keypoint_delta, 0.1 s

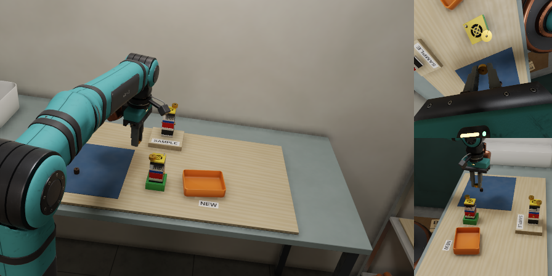R -122 672 1010, -1 100 0, -23 0 -97, 20. Camera 1652, 7 53 84, 99 -13 0

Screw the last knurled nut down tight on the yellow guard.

R539490497487500481517500520
